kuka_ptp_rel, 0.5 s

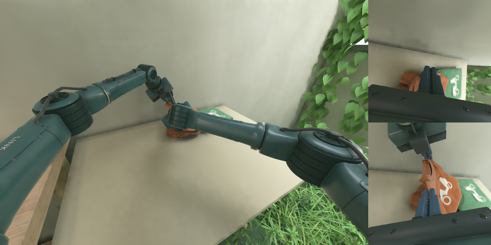R joints 89 -4 -89 71 -152 60 42, 629 165 136, 85 31 -42, 49 -74 46, 3. L joints 97 24 -89 40 88 -56 -124, 765 244 142, 65 -14 -75, 43 -74 51, 3. Torso joints 270. Base. Head 12 30. Camera 118 19 403, 85 18 -50, 21 -98 0

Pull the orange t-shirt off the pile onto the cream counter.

R: PTP_REL {A1 7.32, A2 1.44, A3 -0.85, A4 1.78, A5 4.27, A6 0.99, A7 -8.41}
R: GRIP(1.0)
L: PTP_REL {A1 4.66, A2 4.26, A3 -1.07, A4 5.82, A5 3.51, A6 3.08, A7 7.80}
L: GRIP(1.4)
SET_torso({t1 -3.1})
